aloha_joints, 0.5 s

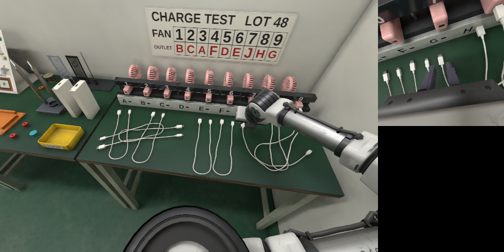R joints 91 102 -99 119 74 -54 50, 708 -255 833, 49 -11 -86, -24 -97 -1, 25. Torso joints 555. Base. Camera 248 -3 1344, 66 -2 -75, -4 -100 0
[1.586, 1.786, -1.727, 2.075, 1.287, -0.950, 0.875, 0.23, 0.555, 0.000, 0.000, 0.000]

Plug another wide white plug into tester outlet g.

[1.525, 1.729, -1.800, 2.006, 1.218, -0.917, 0.870, 0.23, 0.555, 0.000, 0.000, 0.000]
